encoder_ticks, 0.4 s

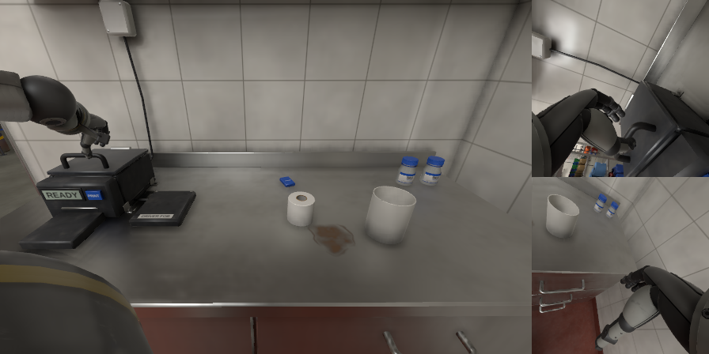R joints 126 41 -64 124 -105 106 -105, 605 -100 162, -8 0 -100, 100 0 -8, 81, tips 13 -10 103, 18 89 104, 3 90 105, -11 90 102, -24 88 86. L joints 80 139 -63 114 54 -47 53, 373 711 166, -12 51 -85, -68 -67 -30, 36, tips 13 -15 104, 18 -63 105, 3 -63 105, -10 -64 102, -23 -66 92. Torso joints 124. Camera 306 65 341, 63 63 -45, 71 -71 0
3486,2515,1319,3453,852,3258,857,81,13,-10,103,18,89,104,3,90,105,-11,90,102,-24,88,86,2961,3628,1333,3350,2664,1519,2656,36,13,-15,104,18,-63,105,3,-63,105,-10,-64,102,-23,-66,92,124

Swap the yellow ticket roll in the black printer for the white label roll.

3483,2514,1323,3456,849,3260,858,81,13,-10,103,18,89,104,3,90,105,-11,90,102,-24,88,86,2960,3630,1332,3351,2664,1522,2658,36,13,-15,104,18,-63,105,3,-63,105,-10,-64,102,-23,-66,91,125
